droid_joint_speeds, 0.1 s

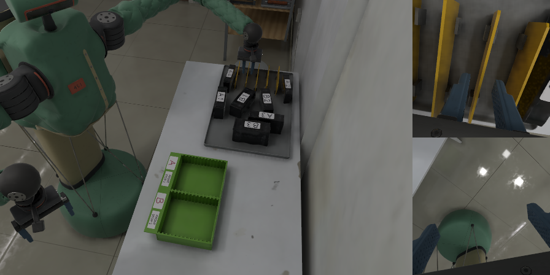R joints 104 92 -87 131 101 -103 59, 485 -497 235, 0 0 -100, -32 -95 0, 110. L joints 83 90 -87 115 88 -86 -46, 582 606 71, 0 -1 -100, -94 -33 0, 29. Torso joints 523. Camera 1077 -667 1104, -33 58 -75, 86 50 1

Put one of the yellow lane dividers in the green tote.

[0.00, 0.00, 0.00, 0.00, 0.00, 0.00, 0.00, 0.00, -0.04, -0.01, -0.02, 0.00, -0.03, 0.05, 0.00, 0.74, 0.000]
